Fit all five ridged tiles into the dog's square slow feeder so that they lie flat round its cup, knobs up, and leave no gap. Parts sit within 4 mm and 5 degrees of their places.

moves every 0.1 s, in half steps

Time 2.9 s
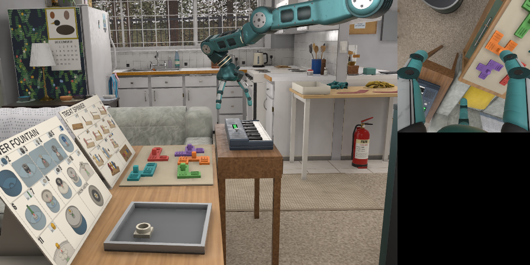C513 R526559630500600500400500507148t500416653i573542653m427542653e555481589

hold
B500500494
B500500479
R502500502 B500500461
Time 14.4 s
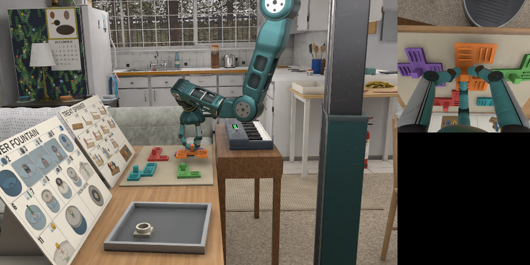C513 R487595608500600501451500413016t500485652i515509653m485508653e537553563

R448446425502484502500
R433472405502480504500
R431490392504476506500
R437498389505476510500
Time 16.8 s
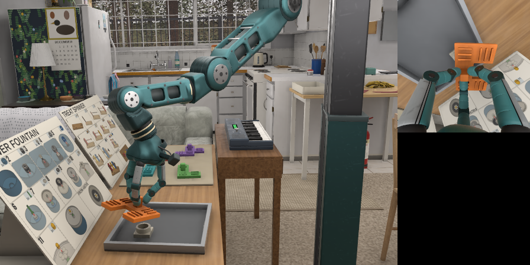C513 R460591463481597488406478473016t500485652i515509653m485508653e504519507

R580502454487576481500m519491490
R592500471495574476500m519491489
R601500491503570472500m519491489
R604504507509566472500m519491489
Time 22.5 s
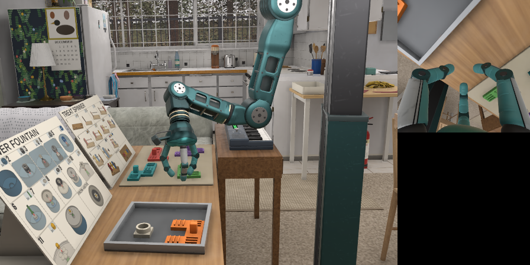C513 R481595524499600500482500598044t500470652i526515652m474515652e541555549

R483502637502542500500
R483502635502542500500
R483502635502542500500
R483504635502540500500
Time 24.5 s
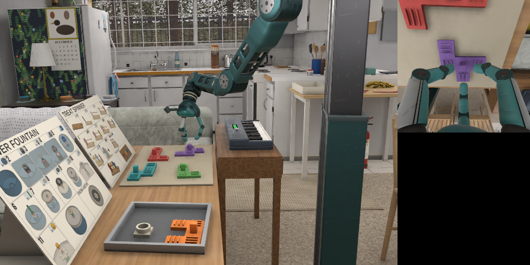C513 R484596641500600500549500587044t500470652i526515652m474515652e528534601

hold
hold
R498510500t500504500i496498500m504498500
R496522498
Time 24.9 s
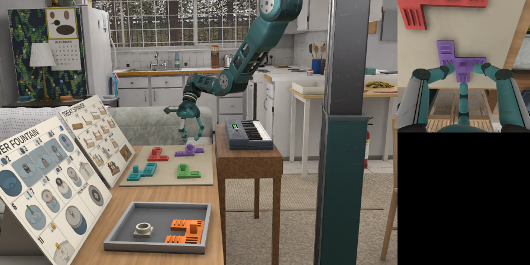C513 R483598641500600500549500587040t500472652i525514652m475514652e528533601

R494532498t500504500i496498500m504498500
R496538498t500504500i496498500m504498500
R498530498498500500500t500504500i496498500m504498500
R498518500t500504500i496498500m504498500
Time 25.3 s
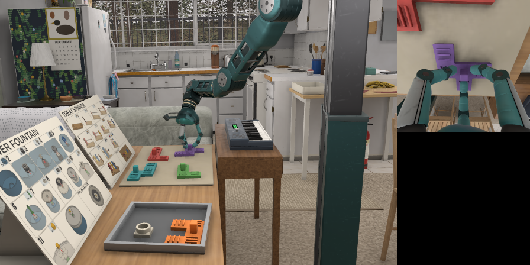C513 R483605640500600499549501587030t500477652i520512652m480512652e526532602

R500508502t500504500i496498500m504498500
Rt500504500i496498500m504498500
Rt500504500i496498500m504498500
Rt500504500i496498500m499500500
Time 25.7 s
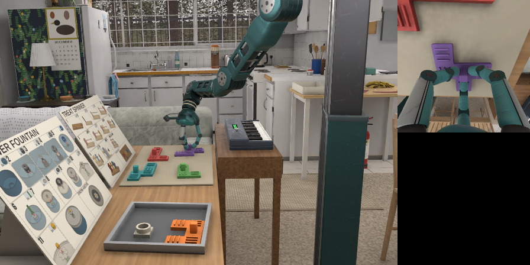C513 R483605641500600499549500587021t500481652i516509653m483510653e526531603

Rt500504501i496497500m499501500
Rt500499500i498499500
Rt500504498i493496497m508495497
Rt500510494i487493492m515491493
R500498498t500509496i489494494m512493495
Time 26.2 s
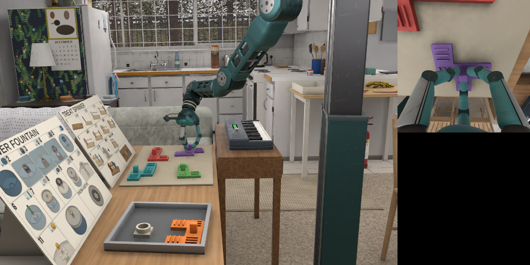C513 R483605641500600499549501587017t500483652i514508652m484509652e526531603

R500482500i490494494m511494495
R498464496t500509496i489493494m511493494
R489446477500502500500
R478436451500506500500i489493494
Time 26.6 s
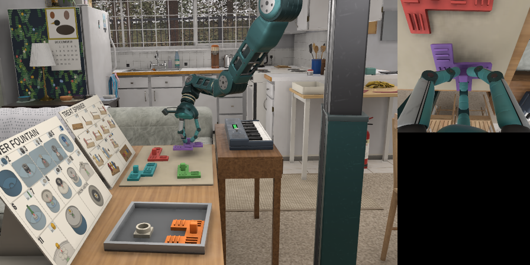C513 R481596637500600500550500586017t500483652i514508652m484509652e527534599

R470452414500510500500t500510495i489493493m512493493
R464478384500512498500t500511495i487492492m514491493
R469498368500512498500t500513494i485491491m515491492
R475504367500512500500i485490491m516490491
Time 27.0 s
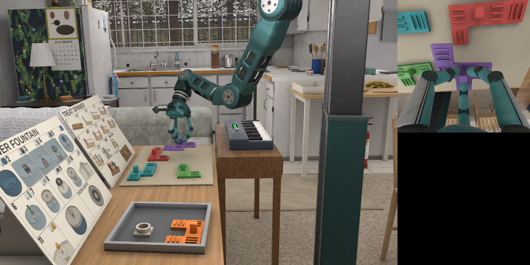C513 R474592612501600500558499582017t500483652i514508652m485509652e529545583

R483506367498508500500i485490491m516490491
R487504367498506500500i485490491m516490491
R489500367i485490491m516490491
R491494365i485490491m516490491
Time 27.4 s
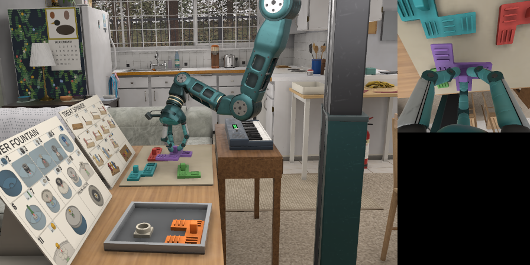C513 R471592583501600500561499579017t500483652i514508652m485509652e535552566

R493492365498498502500i485490491m516490491
R495490368498496502500i485490491m516490491
R499490368i485489491m516490491
R501490368498498500500i485489491m516490491
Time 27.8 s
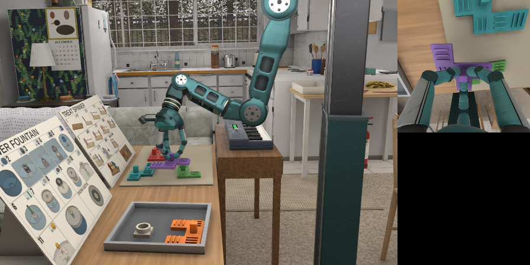C513 R470590553500600500559500580017t500483652i513508652m485509652e541555556

R503492366498498500500i485489491m516490491
R503494366i486489491m516489491
R503498368i486489491m516489491
R501500368i486489491m516489491
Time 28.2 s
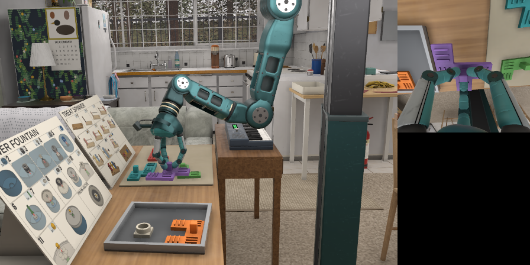C513 R471589524501600500559500581017t500483652i513508652m485509652e542555549

R499502366i486489491m515489491
R495504366i486489491m515489491
R495504368i486489491m515489491
R493502367i486489491m515489491
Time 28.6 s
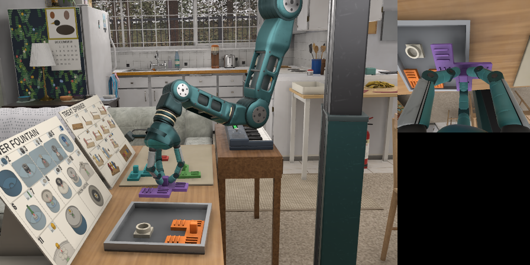C513 R470590494501600500559500581017t500483652i513508652m485509652e537553540

R495502368i486489491m515489491
R497504370t500513493i486488491m515489491
R498508388i486488491m515489491
R499514410i486488491m515489491
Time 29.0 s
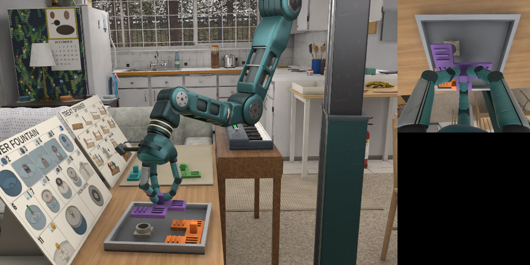C513 R470592467501600500559500581017t500483651i513508652m485509652e529547526

R499518442i486488491m515489491
R499518472i486488491m515489491
R498512492i486488491m515489491
Ri487488491m515489491
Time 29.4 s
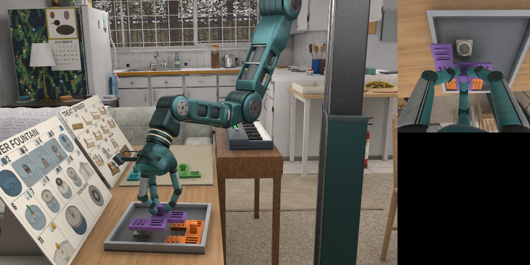C513 R470595461500600500559500581017t500483651i513508652m485509652e528545521

Ri487488491m515489491
Ri487488491m515488491
Ri487488491m515488491
Ri487488491m515488491
Ri487487491m515488491
Ri487487491m515488491
Ri487487491m515488491
Ri487487491m515488491
R500500500i487487491m515488491
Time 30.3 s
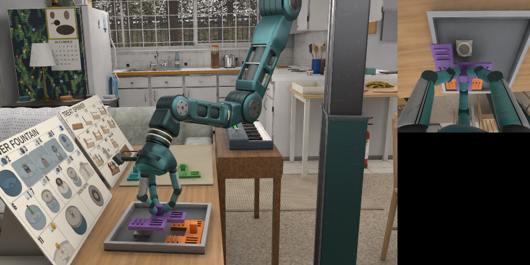C513 R470595461500600499559500581017t500483651i513508652m485509652e528545521

R498508502500502498500i487487491m515488491
R496520502500504498500i487487491m515488491
R496526502500502498500i487487491m515488491
R498528500498502498500i487487491m515488491
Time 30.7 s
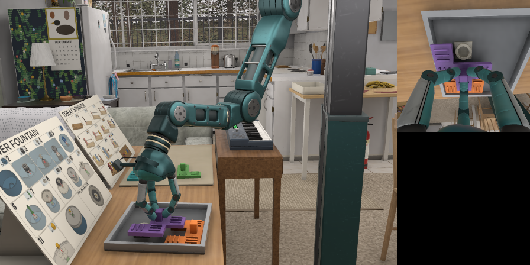C513 R469599462502600499560499580017t500483651i513508652m485509652e527544521

R500526500i487487491m515488491
R500524502500500500500i487487491m514488491
R500520502i487487491m514488491
R500516500t500514493i487487491m514488491
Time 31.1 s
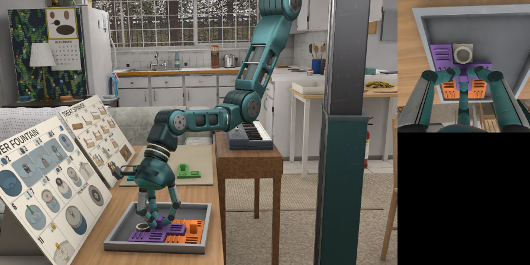C513 R469604462502600499561499580017t500483651i513508652m485509652e527544521

R502512498i487487491m514488491
R502506498i487487491m514488491
R500504500i487487491m514488491
Ri488487491m514488491
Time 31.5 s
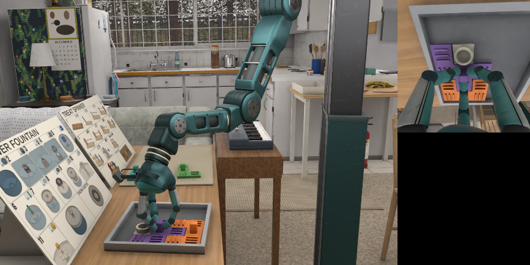C513 R469606462502600499561499580017t500483651i514508652m485509652e527544521

Ri488487491m514488491
Ri488487491m514488491
Ri488487491m514488491
Ri488487491m514488491
Ri488486491m514488491
Ri488486491m514488491
Rt500510495i490491494m511491494
Rt500503498i497496498m504497498
R500502500t500499500i501500500m499500500
Rt500499500i501501500
Rt500498500i501501500m499501500
R500500500t500498500i502501500m498501500
R500496500t500494500i506504500m495503500
R500482500t500490500i510506500m491505500
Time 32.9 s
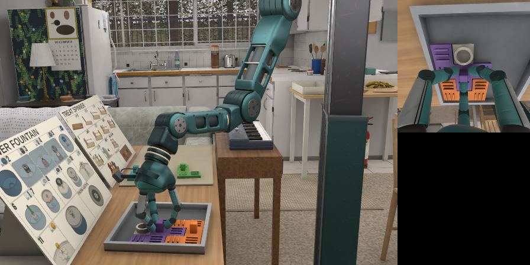C513 R469605462502600499561499580028t500477652i518511652m480511652e527544521

R502466506
R502450530500504500500
R505446558500508500500t500498500
R505464590500512500500t500499501
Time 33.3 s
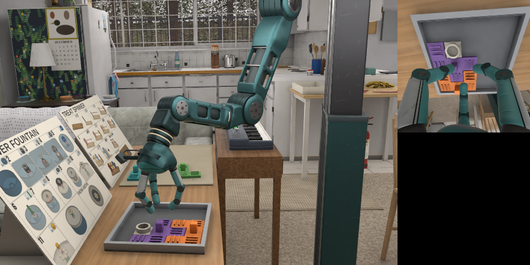C513 R470595470502600498564500577043t500470652i526515652m474515652e530547525

R508488615502514500500
R510500625502512500500
R512502627502510500500
R512504627502510500500
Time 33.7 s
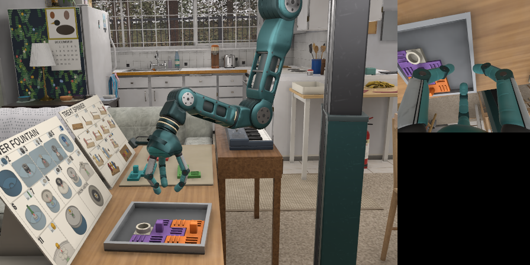C513 R472595498501600499570500571044t500470653i526515652m474515652e539553540

R512504623502514498500
R512502623502518498500
R514502625502524500500
R514504625504530500500
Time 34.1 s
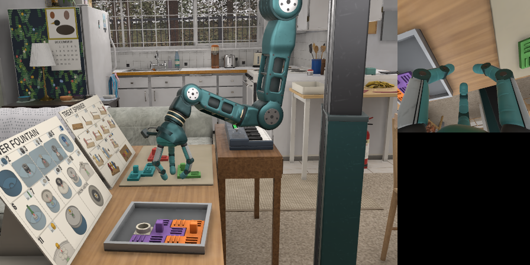C513 R475595525501600499581500559044t500470653i526515652m474515652e550556549

R514504623504536500500
R512500623502540500500
R512498623502542500500
R512498623502544500500
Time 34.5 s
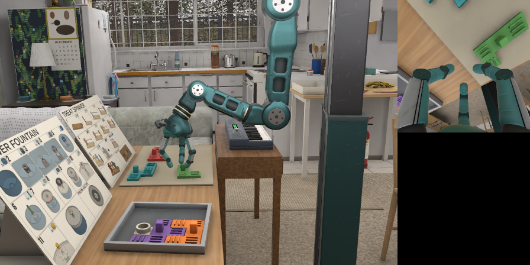C513 R478595552500600499595500532044t500470653i526515652m474515652e557557551

R510498619504544500500
R509498603504538500500
R506502582502530500500
R503508554502520500500
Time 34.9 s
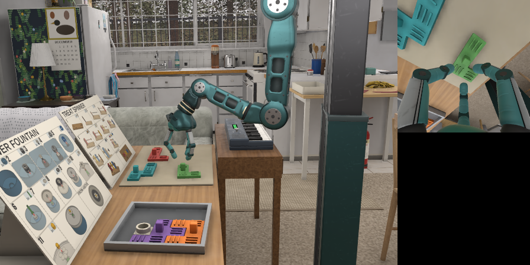C513 R480595572500600499600500507044t500470653i526515652m474515652e558557552

R502510530502512500500
R501508512
hold
hold
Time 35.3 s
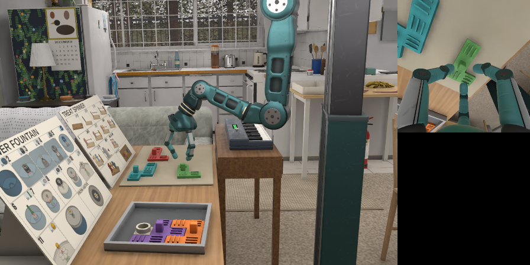C513 R481596575500600500600500503044t500470653i526515652m474515652e558557552

hold
hold
R496510500t500505500i496498500m504498500
R494522502
R492532502t500505500m504498500
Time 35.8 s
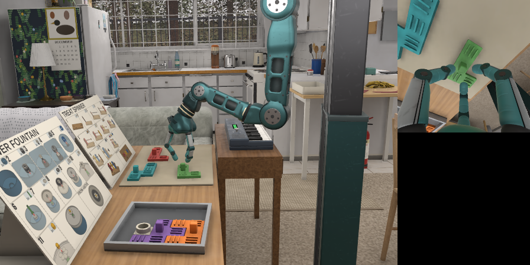C513 R480599575500600500600500503038t500473653i523514652m476514652e558557552

R494536500t500505500i496498500m504498500
R498528500t500505500i496498500m504498500
R500518500t500505500m504498500
R500508500t500505500i496498500m504498500
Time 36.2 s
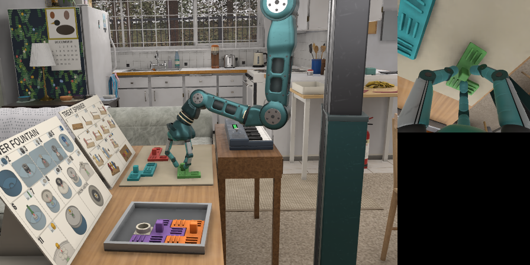C513 R479605575500600500600500503027t500479653i519511652m480511652e558557552

Rt500505500i496498500m504498500
R500500500t500505500i496498500m504498500
Rt500505500i496498500m500500499
Rt500505500i496498500m499500500
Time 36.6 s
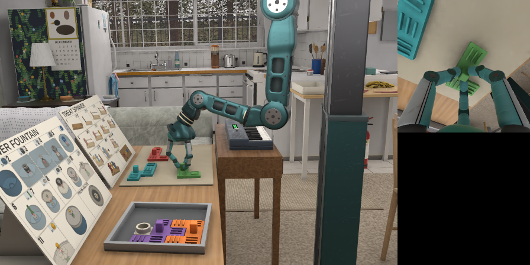C513 R479605575500600500600500503019t500485653i516509652m483510653e558557552

Rt500502499i499499499m502499499
Rt500505497i493496496m510494496
Rt500509495i488493493m516491493
R500498500
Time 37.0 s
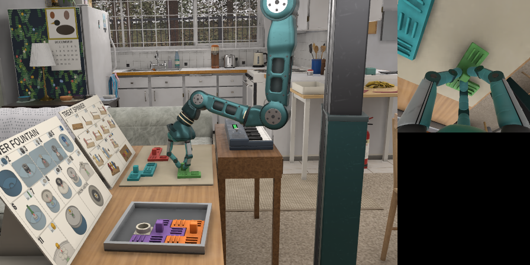C513 R479605575500600500600500503015t500487652i514508652m484509652e558557552

R500482500i488494494
R500460494500498498500t500508496i487493493
R502440468500484498500i487493493m514492493
R501432434500470500500i487493493
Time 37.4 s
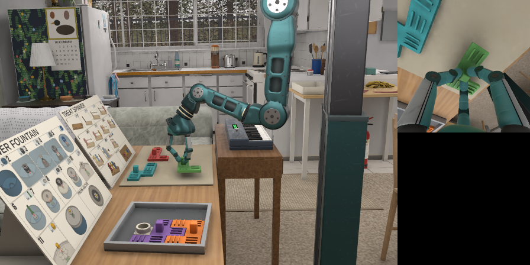C513 R479597572500600500600500508014t500488652i514508652m484509652e557557552

R503450400500456500500t500509495i486493492m515492491
R504476376500446500500t500511494i484492491m517491490
R505492368500442500500i483492490m518490490
R505498366498440498500i483492490m518491490
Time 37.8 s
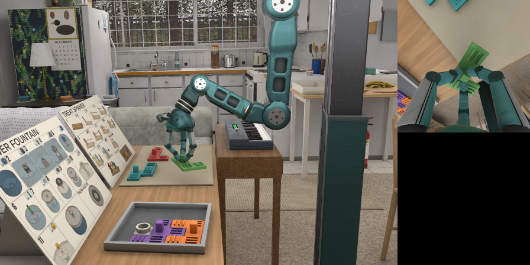C513 R480590547500600502590500545014t500488651i514508651m485509652e557557551

R505500366498440498500i483492490m518491490
R505502366498440500500i483492491m518491490
R505500366496440500500i483492491m518491490
R505500364496440498500i483492491m518491490
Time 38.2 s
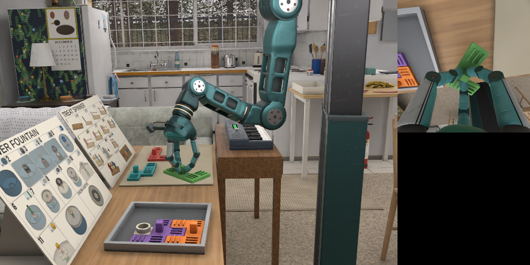C513 R481590518500600501561499579014t500488651i514508651m485509652e551556549

R505502366498442498500i483492491m518491490
R505504370498442500500i483492491m518491490
R504508386496450500500i483492491m518491490
R503512408496460500500i483492491m518491490
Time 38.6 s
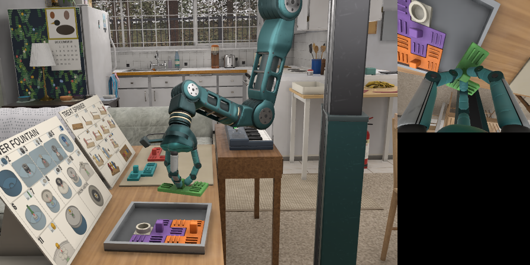C513 R482591490500600501523499597014t500488651i514508651m485509652e540554539

R501516442498474500500i483492491m518491490
R502518470498486500500i483493491m518491490
R501512488i483493490m518491490
Ri483493490m519491490
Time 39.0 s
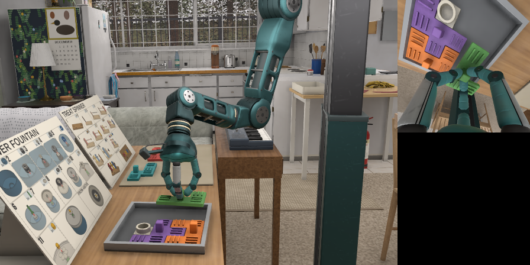C513 R482594482500600501510499599014t500488651i514508651m485509652e537552536

Rt500510495i482493490m519491490
Ri483493491m519491490
Ri483493491m519491490
Ri483493491m519492490
Ri482493491m519492490
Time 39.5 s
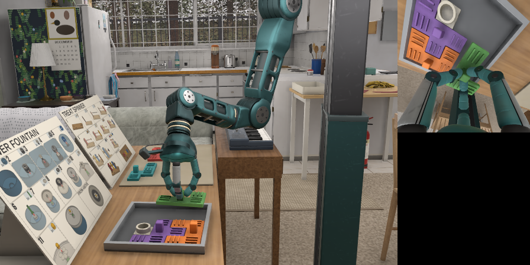C513 R482594482500600500510500599014t500488651i514508651m485509652e537552536

Ri482493491m519492490
Ri482493490m519492489
Ri482493490m519492489
R500502500i482494490m519492489
R500510498502498496500i482494490m519492490
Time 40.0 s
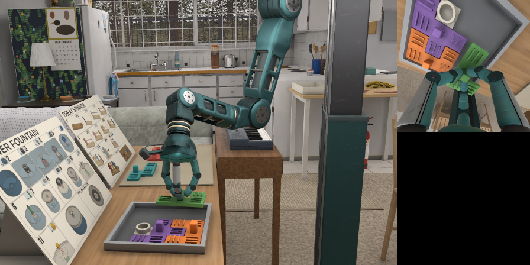C513 R482595482500600500510500599014t500488651i514508651m485509652e537552536

R500520494502498494500i482494490m519492490
R500526494502498496500i482494490m519492490
R500528496502498496500i482494490m519492489
R500528498i482494490m519492489
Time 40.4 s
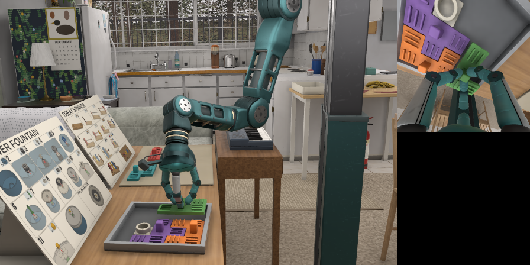C513 R482601481504600502509497600013t500488651i514508651m485509652e535552535

R500524500i482494490m519492489
R502520502i482494490m519492489
R500516500i482494490m519492489
R500512498i482494490m519492489
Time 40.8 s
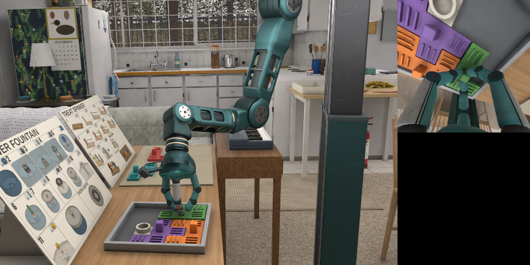C513 R482605481504600502509497600013t500488651i514508651m485509652e536552535

R502508498i482494490m520492489
Ri481494490m520492489
R502500500500498500500t500509495i481494490m520492489
R500500500i481494490m520492489
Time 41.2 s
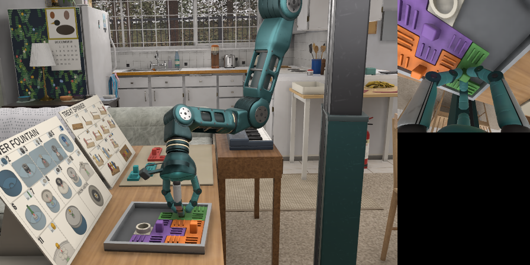C513 R483606481504600502508497600013t500488651i514508651m485509652e536552535

Ri481494490m520492489
Ri481494490m519493490
Ri481494490m519493490
Ri481494490m520493490
Ri481495490m520493489
Rt500507497i486495493m515494493
R500502500t500502499i495499498m505498498
Rt500499500i501500500m499500500
Rt500499500
Rt500498500i501501500m499501500
Rt500498500i502501500m498501500
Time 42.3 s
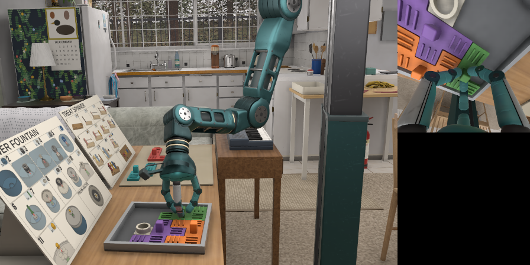C513 R483606481504600502508497600018t500486652i516509652m483510652e536552535

R500498500t500492500i505503500m495503500
R500480500t500486500i511507500m489506499
R500462506t500487501m491505500
R492450534500506500500t500491501i506504501m495503501
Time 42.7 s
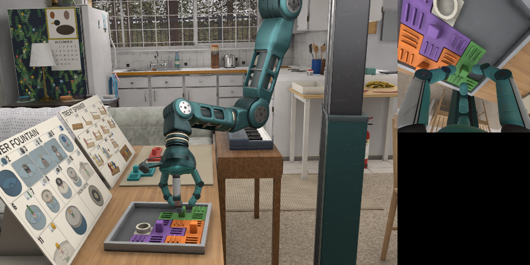C513 R482601482504600502508498600041t500472652i525515652m474515652e536552535

R483446567500512500500m499500501
R475464599500518502500
R472490619502522502500
R470502627502524500500
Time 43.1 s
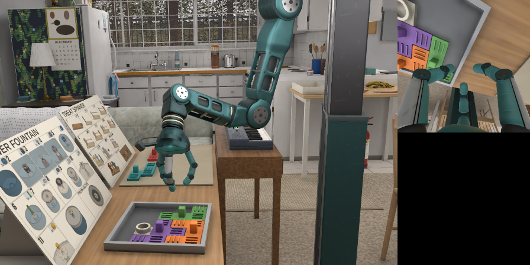C513 R477594504503600501523498597044t500470653i526515653m474515653e538554542

R468502627502526500500
R468502627502526500500
R468500627502526502500
R468500627502526502500
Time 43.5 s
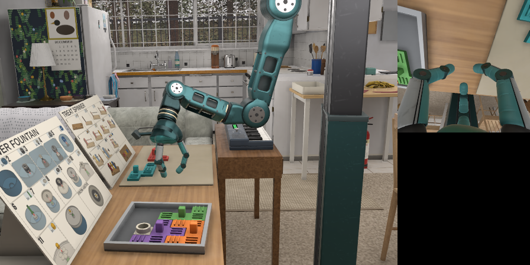C513 R470594532502600500542499591044t500470653i526515653m474515653e540554550

R468498629502522500500
R468498629502516500500
R468500627502514502500
R468502627502510502500
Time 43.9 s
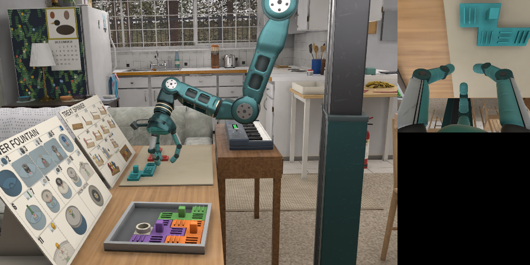C513 R463594560501600500553499585044t500470653i526515653m474515653e535553557

R470500627502508500500
R468500629502510500500
R468502629502514500500
R470500627502520502500
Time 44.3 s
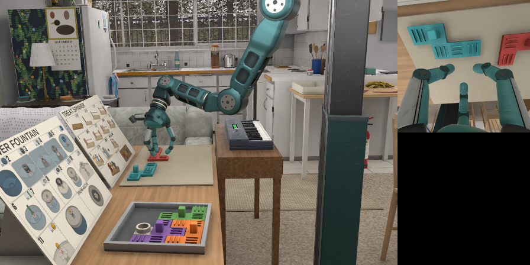C513 R456595588501600500560499580044t500470653i526515653m474515653e525547569

R470498625502526502500
R470498625500534502500
R472498623500540502500
R477500607502540502500
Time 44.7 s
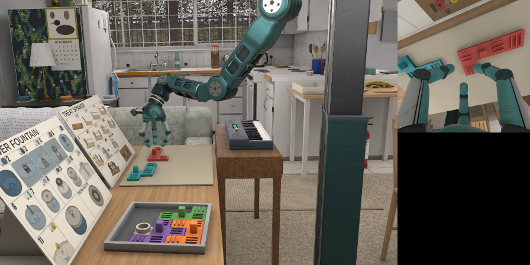C513 R450594615501600499579500561044t500470653i526515653m474515653e517538584

R482504583502534500500
R487508553502522500500
R493510528502512502500
hold
